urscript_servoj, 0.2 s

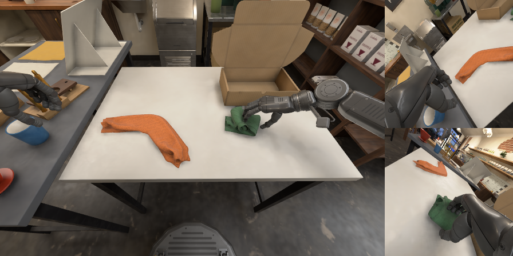R joints 84 65 -81 94 129 -52 -62, 510 -237 1, 8 26 -96, 29 92 28, 55, tips 15 12 124, 21 81 125, 4 82 125, -12 82 122, -28 85 110. L joints 82 90 -44 124 92 -81 24, 398 362 163, 0 0 -100, -98 21 0, 39, tips 15 -20 124, 21 -74 125, 4 -73 126, -13 -74 122, -27 -76 109. Torso joints 196. Base. Head 0 43. Camera 146 0 423, 62 0 -78, 0 -100 0
servoj([1.4653, 1.1419, -1.4199, 1.6370, 2.2442, -0.9090, -1.0754]) # right
rq_move(109) # right
set_thumb([0.015, 0.012, 0.124]) # right
set_index([0.021, 0.081, 0.125]) # right
set_middle([0.004, 0.082, 0.125]) # right
set_ring([-0.012, 0.082, 0.122]) # right
set_little([-0.028, 0.085, 0.110]) # right
servoj([1.4374, 1.5653, -0.7728, 2.1629, 1.6044, -1.4050, 0.4187]) # left
rq_move(153) # left
set_thumb([0.015, -0.020, 0.124]) # left
set_index([0.021, -0.074, 0.125]) # left
set_middle([0.004, -0.073, 0.126]) # left
set_ring([-0.013, -0.074, 0.122]) # left
set_little([-0.027, -0.076, 0.109]) # left
set_torso([0.196])
set_base([0.000, 0.000, 0.0000])
set_head([0.0011, 0.7520])

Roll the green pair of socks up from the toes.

servoj([1.4370, 1.1403, -1.4134, 1.6391, 2.2554, -0.8776, -1.0949]) # right
rq_move(134) # right
set_thumb([0.015, 0.016, 0.124]) # right
set_index([0.021, 0.077, 0.125]) # right
set_middle([0.004, 0.077, 0.125]) # right
set_ring([-0.012, 0.078, 0.122]) # right
set_little([-0.028, 0.081, 0.110]) # right
set_index([0.021, -0.073, 0.125]) # left
set_middle([0.004, -0.074, 0.125]) # left
set_ring([-0.012, -0.074, 0.121]) # left
set_base([0.000, 0.000, -0.0004])
